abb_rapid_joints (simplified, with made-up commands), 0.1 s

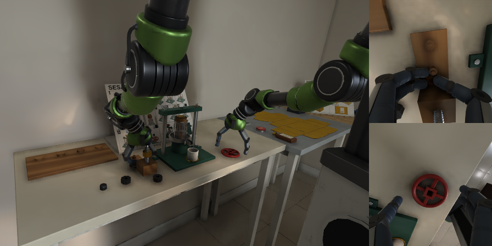R joints -3 14 62 36 -52 117, 575 -148 857, 0 0 -100, -65 -76 0, 113, tips 0 -66 146, 12 65 147, -12 65 147. L joints 14 15 55 41 -77 74, 522 259 826, 0 0 -100, 18 -98 0, 8, tips 0 14 128, 12 -11 130, -12 -12 131. Torso joints 816. Base. Camera -209 314 1242, 91 -27 -31, -26 -96 8
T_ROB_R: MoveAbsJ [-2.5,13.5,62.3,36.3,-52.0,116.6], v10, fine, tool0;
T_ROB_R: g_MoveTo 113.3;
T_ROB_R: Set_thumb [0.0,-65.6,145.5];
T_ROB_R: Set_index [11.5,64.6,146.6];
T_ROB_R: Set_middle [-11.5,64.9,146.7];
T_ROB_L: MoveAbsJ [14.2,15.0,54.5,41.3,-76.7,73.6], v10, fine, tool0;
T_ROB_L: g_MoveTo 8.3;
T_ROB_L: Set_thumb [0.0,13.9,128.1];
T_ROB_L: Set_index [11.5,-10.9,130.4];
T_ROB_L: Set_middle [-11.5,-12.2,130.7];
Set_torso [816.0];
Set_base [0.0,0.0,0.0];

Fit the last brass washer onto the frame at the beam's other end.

T_ROB_R: MoveAbsJ [-2.5,13.5,62.3,36.3,-52.0,116.7], v10, fine, tool0;
T_ROB_R: g_MoveTo 113.6;
T_ROB_R: Set_thumb [0.0,-65.9,145.4];
T_ROB_R: Set_index [11.5,64.9,146.4];
T_ROB_R: Set_middle [-11.5,64.9,146.1];
T_ROB_L: MoveAbsJ [14.1,14.0,57.8,40.9,-78.4,75.2], v150, fine, tool0;
T_ROB_L: g_MoveTo 4.1;
T_ROB_L: Set_thumb [0.0,12.5,127.1];
T_ROB_L: Set_index [11.5,-9.7,130.1];
T_ROB_L: Set_middle [-11.5,-9.4,129.3];
Set_base [0.0,-0.1,0.0];
